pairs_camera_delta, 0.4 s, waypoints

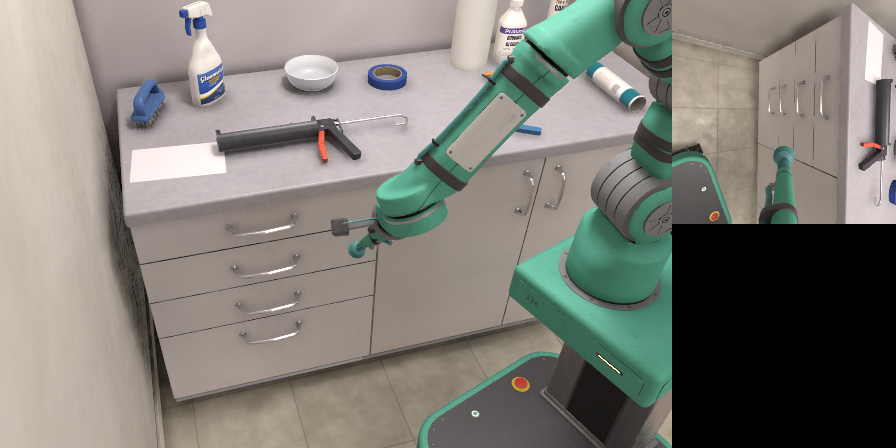R 39 48 1205, -22 26 94, -39 -91 15, 40. Camera 1713, 1 -76 -65

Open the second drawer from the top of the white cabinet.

position x=-23 y=+22 z=+149 rotation rx=+17.6 ry=-3.3 rz=+8.4
